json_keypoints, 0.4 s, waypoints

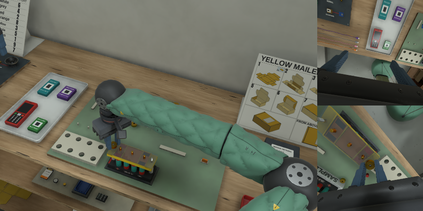R 681 6 916, 0 0 -100, -84 54 0, 23. L 748 477 1112, 0 0 -100, 0 -100 0, 110. Camera 122 -286 1689, 70 19 -69, 33 -94 7
{"right": {"points": [681.3, 5.7, 1036.2, 699.2, -5.7, 916.1, 662.7, 17.5, 916.3]}, "left": {"points": [748.0, 477.1, 1232.4, 747.9, 411.9, 1112.5, 747.8, 541.9, 1112.3]}}

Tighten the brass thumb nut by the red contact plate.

{"right": {"points": [681.5, 5.9, 1036.8, 704.0, -11.7, 916.7, 657.8, 23.6, 916.9]}, "left": {"points": [748.1, 477.2, 1232.3, 747.9, 412.0, 1112.4, 747.8, 542.0, 1112.2]}}
